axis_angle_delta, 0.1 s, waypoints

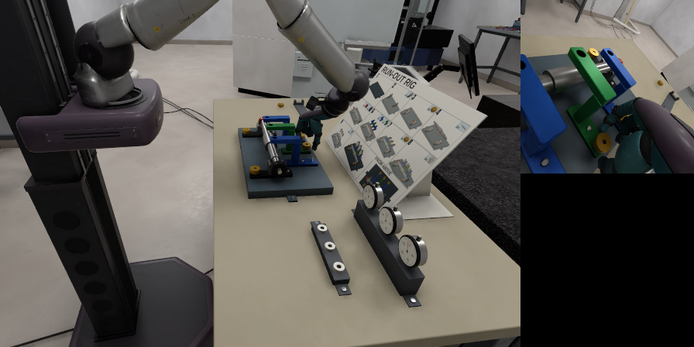R 574 18 914, 0 -1 -100, -34 94 -1, 16, tips 6 25 124, 24 69 125, 7 44 77, -10 41 68, -21 39 62. Base. Camera 241 -739 1331, 20 81 -55, 98 -22 4

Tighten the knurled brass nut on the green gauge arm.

position: 0.0 0.1 0.1; rotation: 0.42 -0.79 -0.45 0.5; gripper: 0.5; thumb: -0.8 0.9 0.0; index: 0.7 -0.8 0.0; middle: 0.0 0.0 0.0; ring: 0.0 0.0 -0.1; little: 0.0 0.0 0.0
base: 0.0 0.0 0.0
